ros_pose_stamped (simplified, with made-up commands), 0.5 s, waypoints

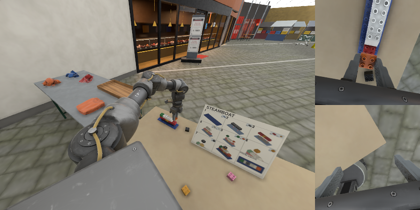R 487 -398 163, 0 0 -100, 0 -100 0, 110. L 571 525 102, 0 0 -100, 96 29 0, 31. Base. Head 56 36. Camera 98 74 693, 45 67 -59, 83 -55 0
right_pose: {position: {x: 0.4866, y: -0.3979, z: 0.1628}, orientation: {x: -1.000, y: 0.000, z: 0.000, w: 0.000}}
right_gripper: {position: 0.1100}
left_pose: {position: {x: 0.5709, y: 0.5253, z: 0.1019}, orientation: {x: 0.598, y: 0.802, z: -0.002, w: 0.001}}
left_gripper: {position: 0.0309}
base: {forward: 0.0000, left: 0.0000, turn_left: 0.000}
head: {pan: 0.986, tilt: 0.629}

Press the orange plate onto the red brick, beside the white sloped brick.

right_pose: {position: {x: 0.4865, y: -0.3983, z: 0.1626}, orientation: {x: -1.000, y: 0.000, z: 0.000, w: 0.000}}
left_pose: {position: {x: 0.5732, y: 0.5318, z: 0.0923}, orientation: {x: 0.588, y: 0.809, z: -0.001, w: 0.000}}
left_gripper: {position: 0.0216}
